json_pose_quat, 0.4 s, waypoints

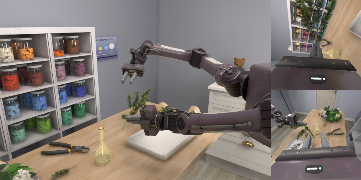R 425 -567 281, 63 65 -42, 73 -68 4, 32. L 508 -356 178, 57 -81 -14, -19 4 -98, 2. Camera 812 386 532, -39 -88 -28, -91 42 -2
{"right": {"position": [0.425, -0.567, 0.281], "rotation": [0.198, -0.769, -0.344, -0.501], "gripper": 0.032}, "left": {"position": [0.508, -0.356, 0.178], "rotation": [0.155, -0.277, 0.703, -0.636], "gripper": 0.002}}

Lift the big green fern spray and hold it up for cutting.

{"right": {"position": [0.465, -0.570, 0.280], "rotation": [0.142, -0.759, -0.307, -0.557]}, "left": {"position": [0.509, -0.355, 0.182], "rotation": [0.164, -0.299, 0.713, -0.613], "gripper": 0.000}}
